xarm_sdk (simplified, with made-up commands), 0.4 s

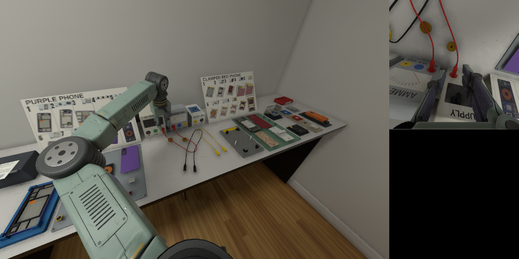R 814 173 917, 19 8 -98, -61 79 -5, 36. Base. Camera 243 1 1320, 80 0 -61, 1 -100 0
arm.set_servo_cartesian([813.9, 173.2, 916.7, -176.9, 11.6, -142.0])
arm.set_gripper_position(255)
base.move(0.0, 0.0, 0.0)

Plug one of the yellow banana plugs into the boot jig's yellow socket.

arm.set_servo_cartesian([790.7, 112.5, 935.1, -167.8, 8.3, -102.3])
